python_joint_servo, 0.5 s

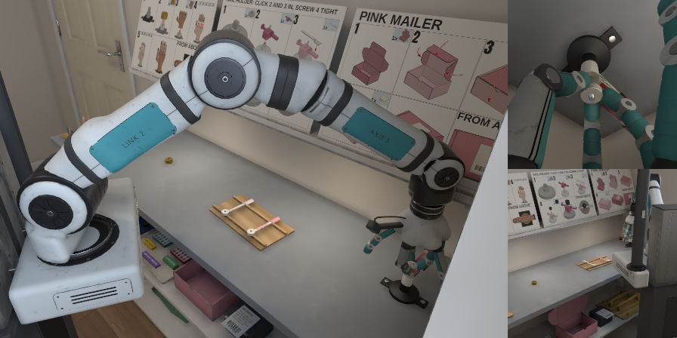R joints 15 47 74 4 56 -39, 711 -161 86, 8 3 -100, 93 37 9, 17, tips 0 -16 146, 89 -29 146, 10 13 146, -10 13 146, -88 -29 145. Torso joints 607. Base. Camera 203 -615 654, 27 82 -50, 95 -31 1
arm.servo_j([0.264, 0.815, 1.285, 0.066, 0.975, -0.679])
arm.gripper.move(0.017)
arm.move_thumb(0.000, -0.016, 0.146)
arm.move_index(0.089, -0.029, 0.146)
arm.move_middle(0.010, 0.013, 0.146)
arm.move_ring(-0.010, 0.013, 0.146)
arm.move_little(-0.088, -0.029, 0.145)
torso.move(0.607)
base.move(0.000, 0.000, 0.000)

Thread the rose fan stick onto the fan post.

arm.servo_j([0.264, 0.844, 1.294, 0.068, 0.936, -0.683])
arm.gripper.move(0.018)
arm.move_thumb(0.000, -0.017, 0.146)
arm.move_middle(0.010, 0.014, 0.146)
arm.move_ring(-0.010, 0.014, 0.146)
arm.move_little(-0.089, -0.029, 0.145)
